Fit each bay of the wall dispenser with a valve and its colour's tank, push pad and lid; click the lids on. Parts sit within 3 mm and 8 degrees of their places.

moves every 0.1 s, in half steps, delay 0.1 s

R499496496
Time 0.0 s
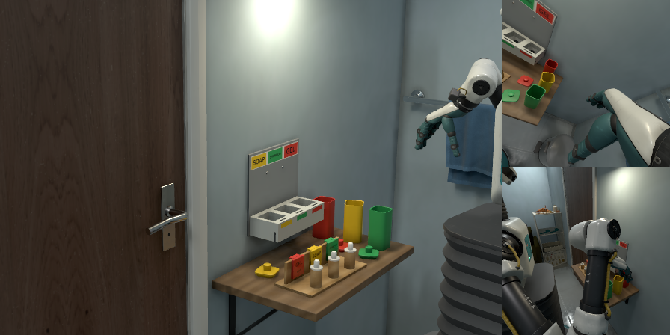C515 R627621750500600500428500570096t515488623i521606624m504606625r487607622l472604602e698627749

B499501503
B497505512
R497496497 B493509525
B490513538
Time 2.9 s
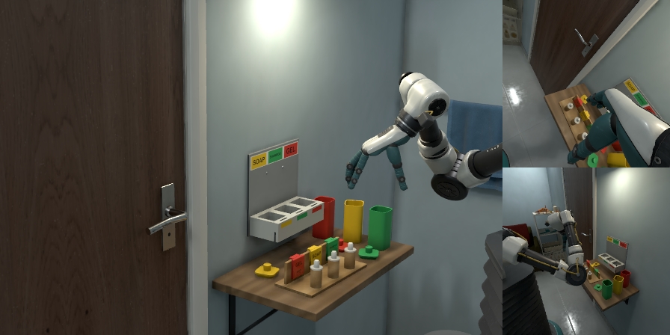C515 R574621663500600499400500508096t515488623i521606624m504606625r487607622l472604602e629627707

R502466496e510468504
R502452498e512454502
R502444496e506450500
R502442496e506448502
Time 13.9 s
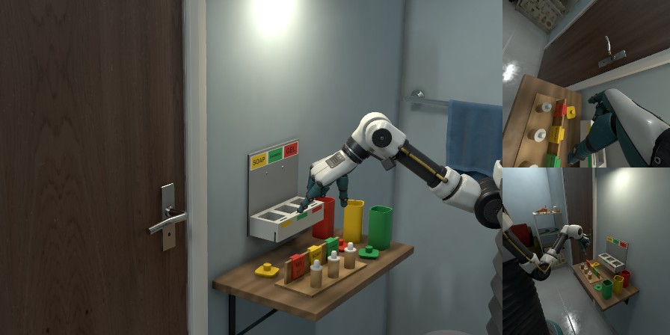C515 R544639677486594531409500458072t515488623i515606624m506544574r490540566l479539560e640629658

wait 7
R501498499
hold
hold
hold
R500512489500492500500t500511502i500489502
R498530480500482500500
R496544473501472501500t500514501i500487501
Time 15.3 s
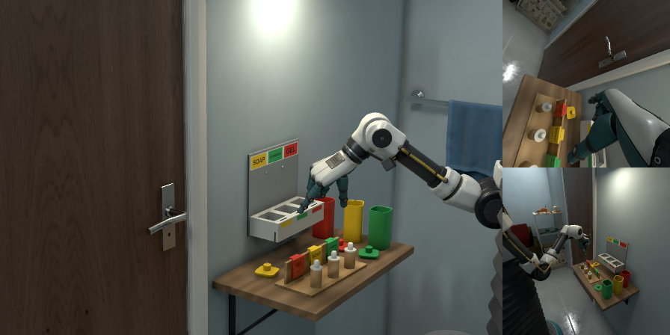C515 R544640677485594531410500456068t515490624i515602625m506544574r490540566l479539560e640629658

R493550470501466501500t500510500i500489500
R495554469501462501500t500509499i500490499
R495554469501462501500t500509499i500490499
R496552470501464501500t500510500i500488500
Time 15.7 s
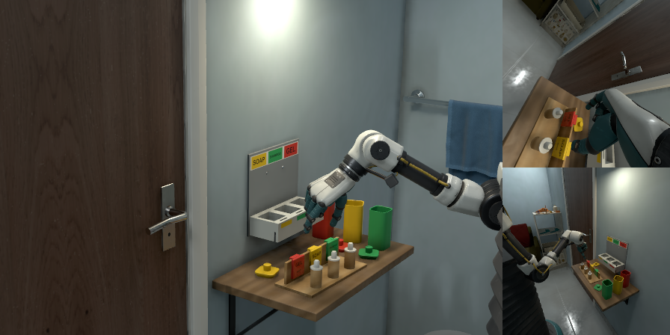C515 R543650671478594527423500437044t515506625i515586626m506544574r490540566l479539560e643630657

R495548472500466500500t500511500i500488500
R496542482500474500500t500510500i500490500
R499532493500484500500t500509500i500495500
R501518499t500501500i500496500
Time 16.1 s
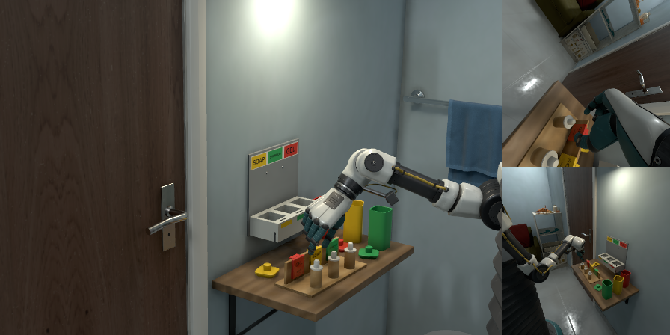C515 R541662666472593522440501420022t515520624i515571625m506544574r490540566l479539560e642630658

Rt501516496i502481495m500500498r500500498l500500498
Rt500506499i500494499m500500499r500500499l500500499
Rt501520494i502483494m500500498r500500498l500500498
Rt499494502i498511503m500500501r500500501l500500501
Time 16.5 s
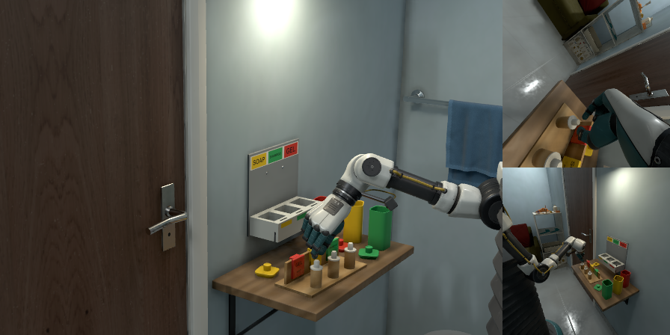C515 R541664666472594521442501419005t516531623i517558623m506544573r490540565l479539558e642630658

hold
hold
hold
Ri500501500
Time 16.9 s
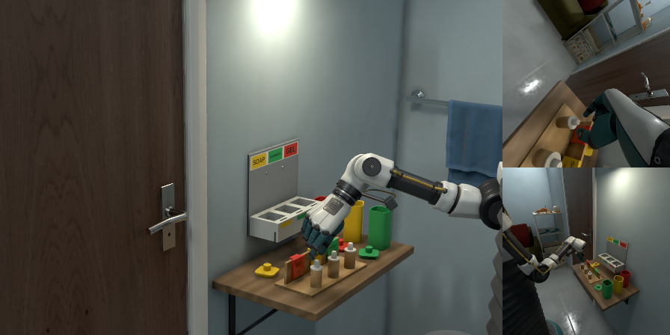C515 R541664666472594521442501419016t515525624i515568626m506544574r490540566l478539559e642630658

hold
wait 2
R501508496t500506500i500494500
R501518496500498503500
R501522496t500506500i500494500
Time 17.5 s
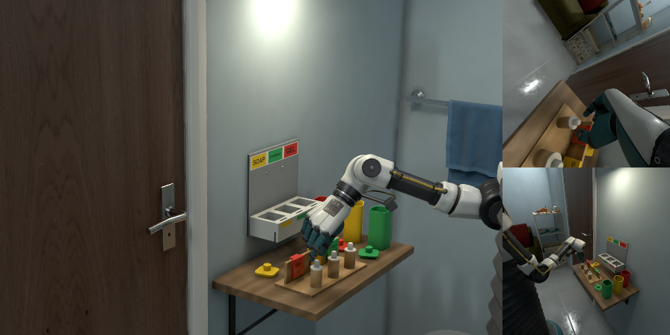C515 R541666666471593521442500418010t515529625i515564626m506544574r490540566l478539559e643630658

R500518497t501505500i501494500
R500508497t500505500i501494500
Rt500505500i501493500
Rt500501499i500497499
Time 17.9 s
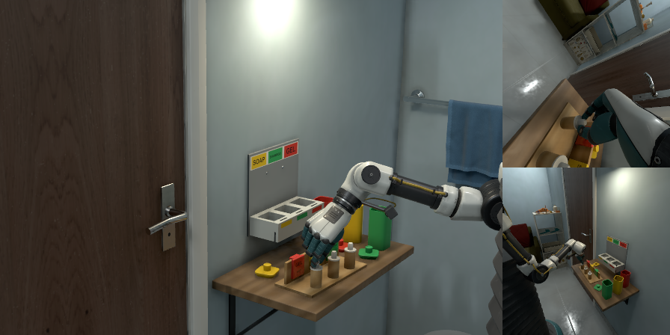C515 R541669665470593521443500418003t515533625i516559626m506544574r490540566l478539559e643630658

R501498499t501507498i501492497m500500499r500500499
Rt501512496i502488495m500500497r500500497l501500497
R500494497t502516495i503486495
R500476497i502487495m500500497r500500497
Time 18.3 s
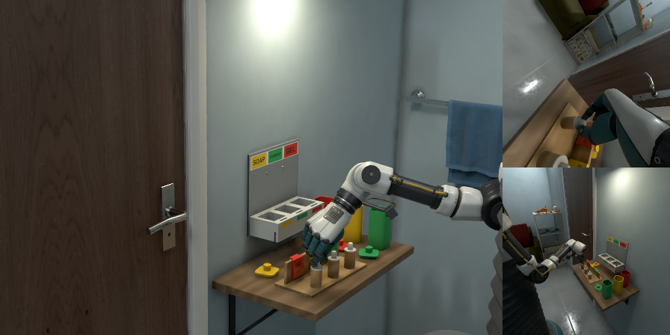C515 R542669665470593521443500418002t515534624i516557625m506544572r490540564l479539558e643630658

R500456497i502486495m500500497r500500497l501501498
R501446499m500500497l501501498
R500448500500502500500m500500497r500500497l500500498
R496456507500510500500m500500497l500500498
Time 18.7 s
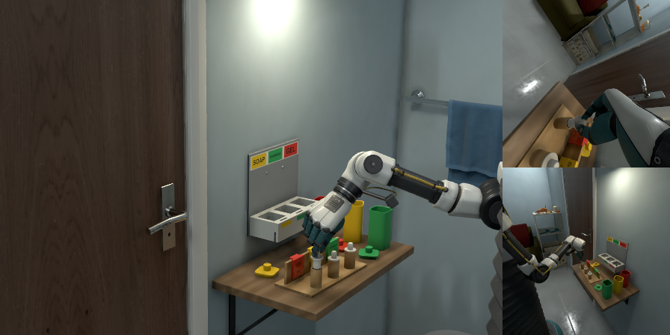C515 R541661665470593521442500418002t515534624i516557626m506544569r491540561l479540555e643630658

R490462515500520500500m500500497r500501497l500500498
R477460536499528501500
R462452556499532501500m500500497l500501498
R455448571499534501500r499501499
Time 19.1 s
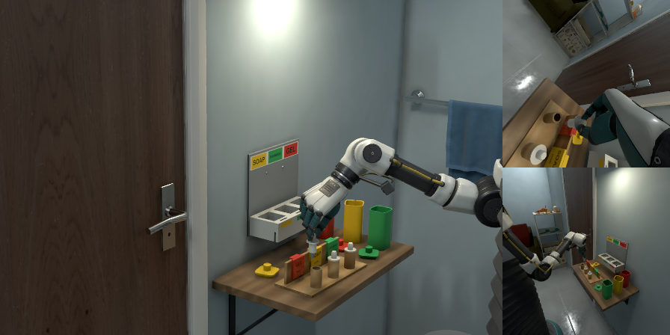C515 R538652671473593524431499428002t515534624i516557626m507544565r491541558l479540553e640629660

R451446575499534501500
R449446577500534503500
R450448578500536503500m500501499r500501499l500501499
R450460578500536503500
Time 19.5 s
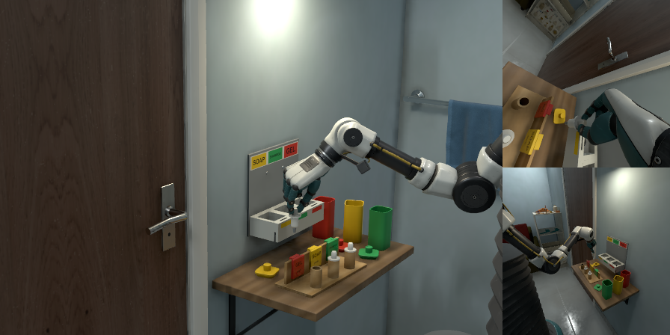C515 R527642688479593529415497447002t515534624i516557626m507544563r490542557l479541551e630622667

R450472578500536503500
R455490568501534501500
R464502554503532503500
R477510534501528504500
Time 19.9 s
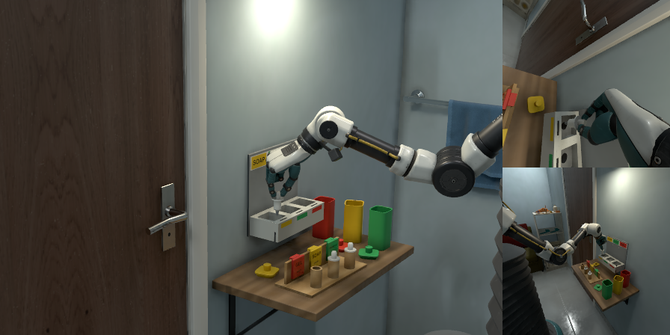C515 R516639705487593533404496474002t515534624i516557626m507545563r490542556l478542551e617613671

R490516513503520503500
R499526501501510501500
R503532497
R503522497
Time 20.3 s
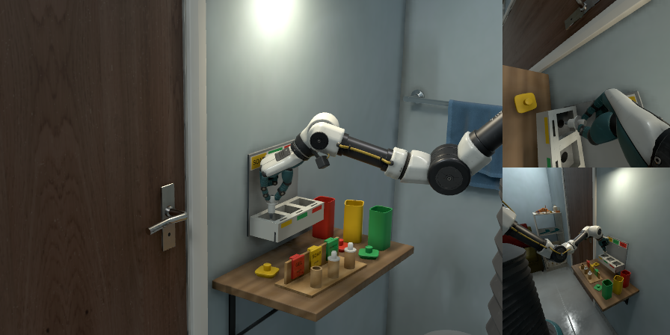C515 R515644707489593535402495483002t515534624i516557626m507545563r490542556l478542551e617613669

hold
hold
hold
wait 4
R500508497500500497500
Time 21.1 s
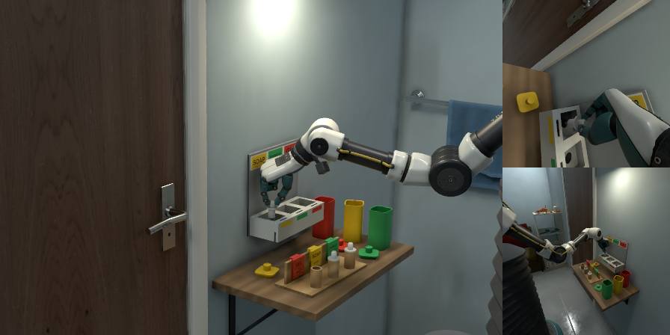C515 R515645707489593535402495483002t515534624i516557626m507545563r490542556l478542551e617613669

R500520497501500496500
R500528497501500496500
R500530497
R501528496
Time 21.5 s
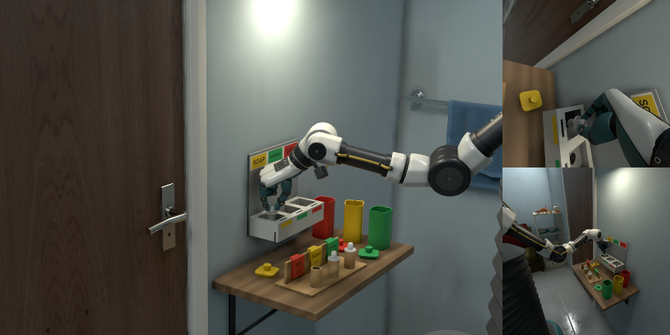C515 R515650707491593535402497483002t515534624i516557626m507545563r490542556l478542551e616613668

R503526497
R503520497
R503512497
hold
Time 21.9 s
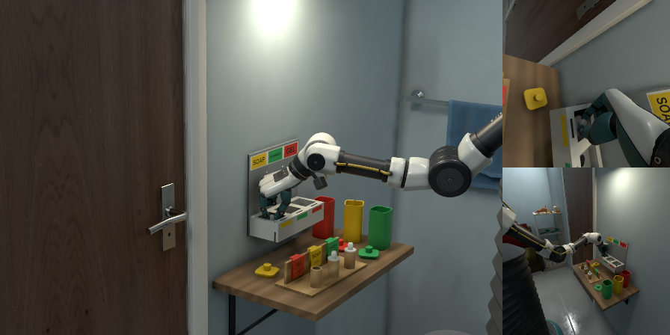C515 R515656707491593535402497483002t515534624i516557626m507545563r490542556l478542551e616613667

R501498499
hold
hold
R501496499t501508498i501493498
Rt500499500i500499500
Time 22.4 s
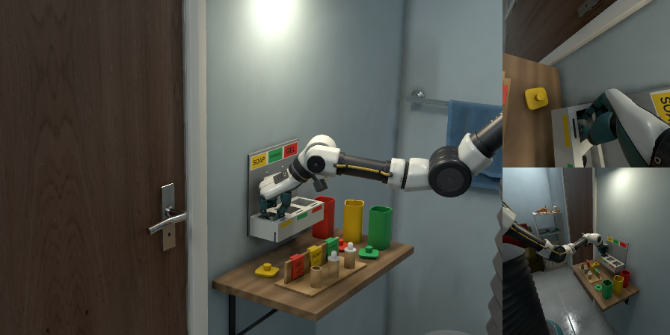C515 R515657707491593535402497483002t515534624i516558626m507545563r490542556l478542551e616613667

Rt500498500i500502500
R503492497t500496500i500504500
R503472497t500491500i499511499m500500502r500499502l500499501
R503454497m500497504r500497503l501498505
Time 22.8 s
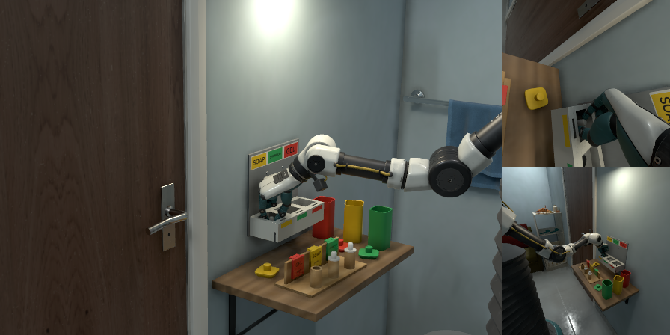C515 R515656707491593535402498483007t515531624i516561626m507545563r490542556l478542551e616613667

R511456492500494500500t500496500m500500505r500499506l500499504
R526470481499488499500i500502500m500499507r500499504l501498504
R553488463500482497500m500500506r500500503l500499504
R575500448500478497500m499500505r500500502l501499504
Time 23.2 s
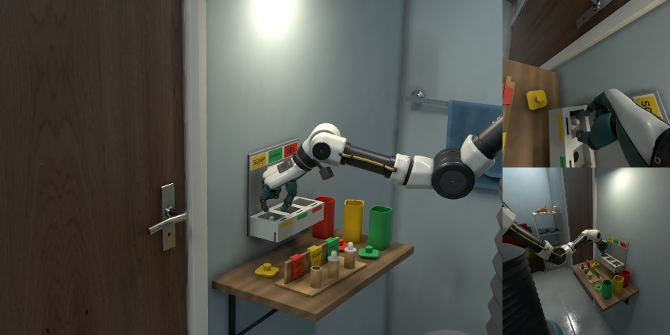C515 R518649705490593535403498477017t515525624i515570625m507543570r490540562l479539556e618615668

R589516437499476499500i500499500r500500502l500500503
R593522432499476499500m500500502r500500502
R593530432499476499500r500500502
R589534434499476496500m500500501r500500502
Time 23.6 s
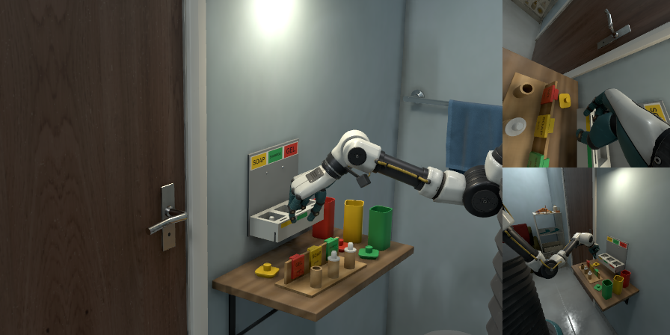C515 R538653690484593532409499459016t515525624i515569625m506543574r490540565l478539559e641627667

R582534441499478496500
R569534450499478499500
R544534468499482499500
R520530483499488499500
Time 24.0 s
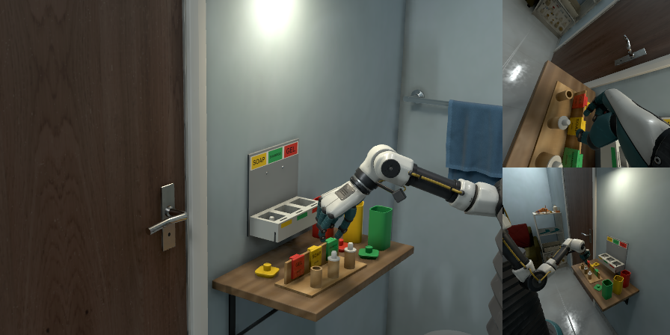C515 R552660681481594529415500447016t515525624i515569625m506543574r490540566l478539559e654631665

R506518494
hold
hold
hold
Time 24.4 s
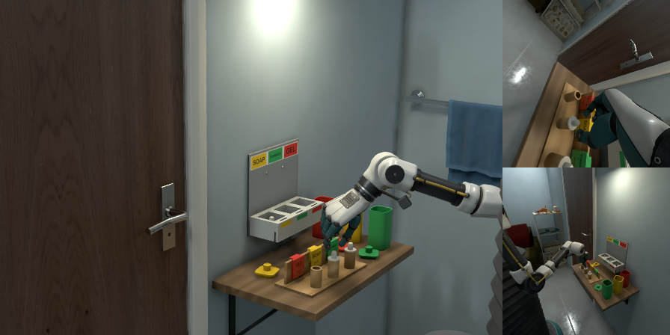C515 R553664680481594528417500444016t515525624i515569625m506543574r490540566l478539559e657631665

R500498497
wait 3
R499508499501500499500t500505500i500496500
R497518500
R500522500t500505500i500496500
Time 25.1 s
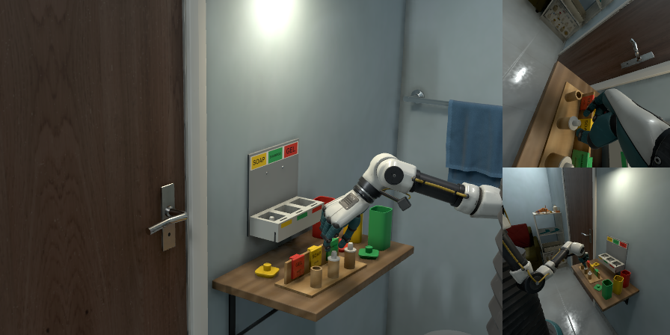C515 R553666680481594529417501444012t515528624i515566625m506543574r490540566l478539559e656631664

R500518500t500504500i500496500
R501512499t500504500i500496500
R500502497t500504500i500496500
Rt500505500i500495500
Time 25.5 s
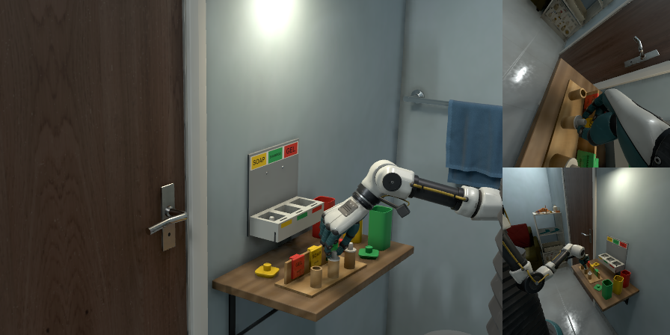C515 R553669680481594529417501444005t515533625i516562625m506543574r490540566l478539559e657632664

Rt500505500i500495500
Rt500500499i500497500
R500494497t501506498i501495498r500500499
R500476497t501511496i502490496m500500497r500500497l501501498
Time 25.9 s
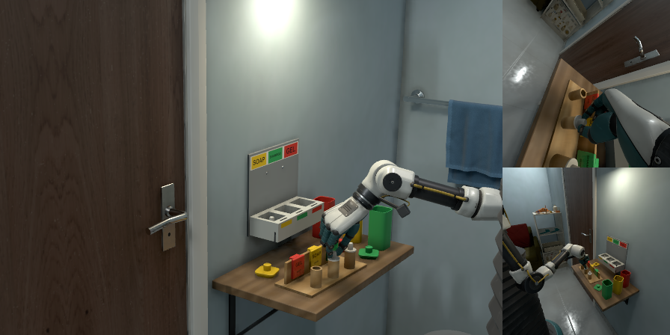C515 R553669680481594529417501444002t515534624i516559626m506543574r490540566l478539559e657632664

R499454499t501516495i502487495
R500444500m500500497r500500497l501500497
R499446501500502500500m500500497r500500497l500500498
R490450515500510500500m500500497r500500497l500500498
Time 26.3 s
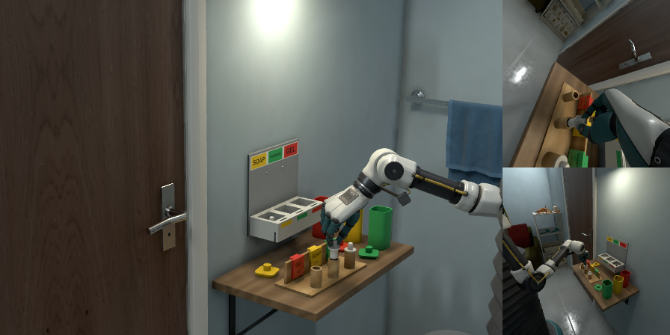C515 R553659680481594529417501444001t515536624i516559625m506544571r490540562l479539556e655631666

R477454534499516501500m500500497r500500497l500500498
R462450556500518503500
R453448573500518503500t502514495m500500497r500501497l500501498
R448444581500520503500
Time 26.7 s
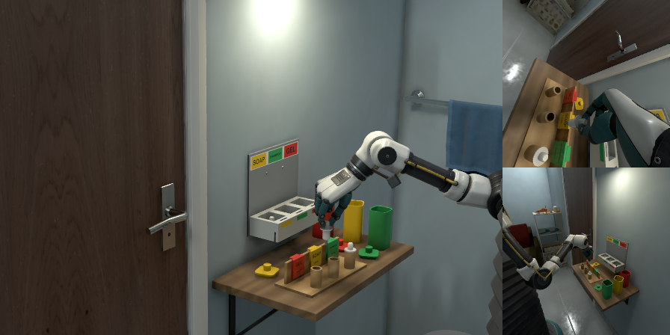C515 R546649691483594530411499455001t515536624i516559625m506544567r490540559l479540554e648627674

R448444581499520501500m500500497l500501498
R446448582500520503500
R446456582500520503500m500501497r499501499l500501498
R446472582500522503500
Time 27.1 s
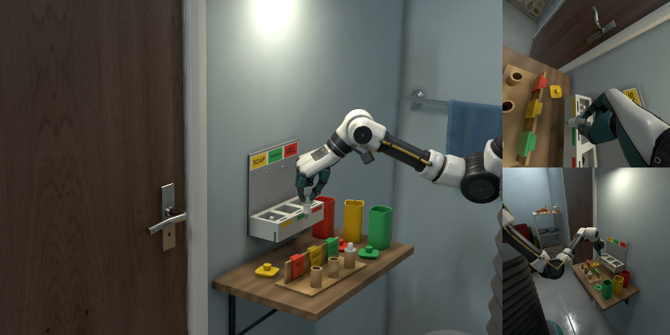C515 R536641707486594531406498466001t515536624i516559625m506544565r490541557l478541552e638621681

R449486577501522504500
R464506554503520503500r500501499
R480518531501516501500
R493530510501510501500
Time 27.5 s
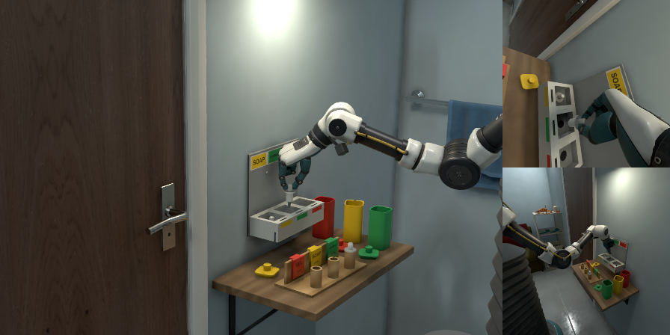C515 R526640721490594533402496481001t515536624i516559625m506545563r490542556l478542551e627613683

R499532501
R503524497
hold
hold
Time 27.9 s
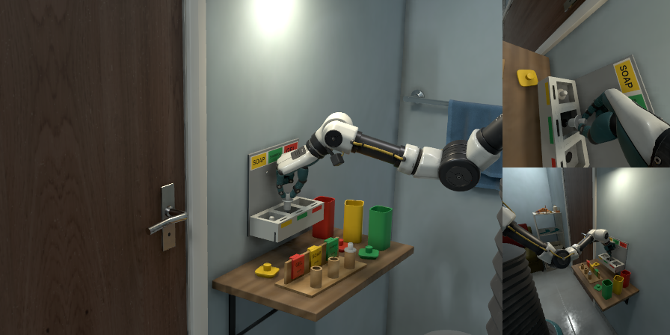C515 R526645723490594534401496484001t515536624i516559625m506545563r490542556l478542551e626614682

hold
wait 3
R503506497497500500500
R503518497494500500500
R503528497
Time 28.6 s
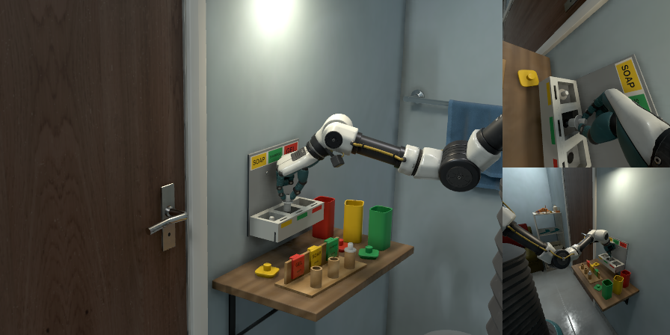C515 R526647722491594532401496484001t515536624i516559625m506545563r490542556l478542551e626614681

R501532499
R501532496
R503528497
R503518497
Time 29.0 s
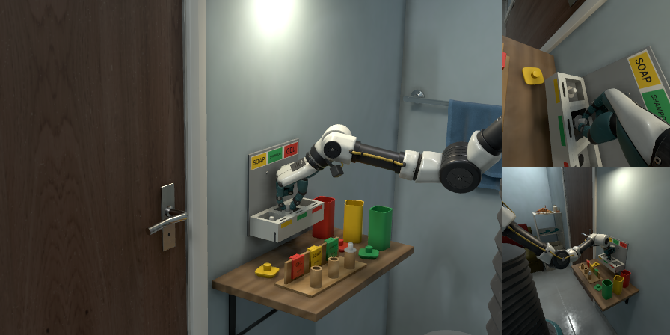C515 R526655722491595531401496484001t515536624i516559625m506545563r490542556l478542551e626615680

R501510499
R501502499
R501498499
hold
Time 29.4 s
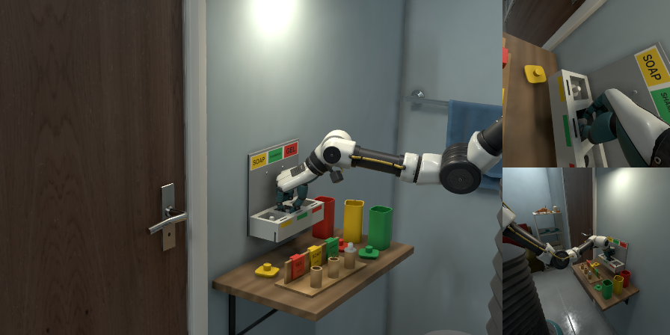C515 R526657722491594531401496484001t515536624i516559625m506545563r490542556l478542551e626615680

hold
R503482497
R503468497
R501458499
R501458499
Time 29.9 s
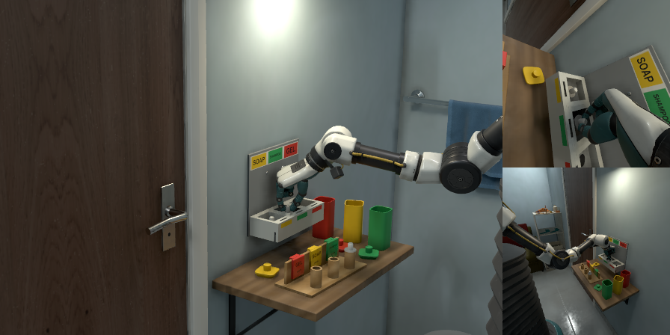C515 R526653722491594531401496484001t515536624i516559625m506545563r490542556l478542551e626615680

R501458499
R501464496
R501476496t501513496i502486495r500501500
hold
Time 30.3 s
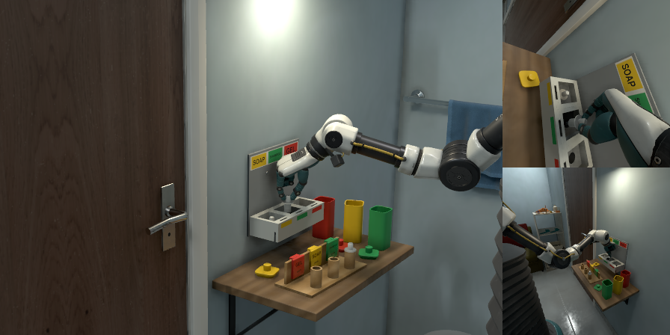C515 R526646722490594531401495484001t515536624i516559625m506545563r490542556l478542551e626613682

hold
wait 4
R503506500
R503518500
R503528500
